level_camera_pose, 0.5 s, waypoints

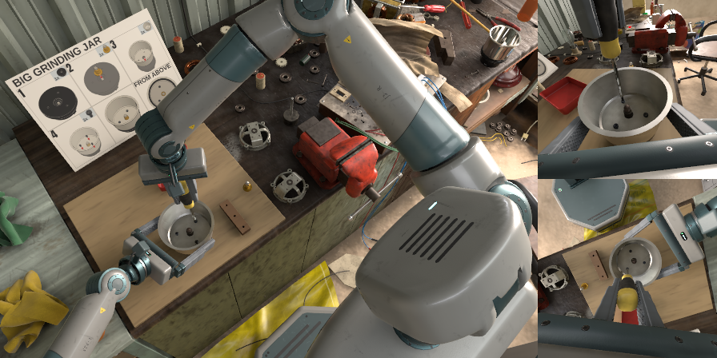R -192 874 431, 0 100 2, -99 0 -15, 29. L -201 1011 404, 52 50 69, 80 0 -60, 122. Base. Camera 1080, 0 88 48, 100 0 0
R452719358500600502401500485029 L450753351552550569580500440122 B500500500

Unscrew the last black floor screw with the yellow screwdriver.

R452719358499600500491500400000 L450753351552550569580500440112
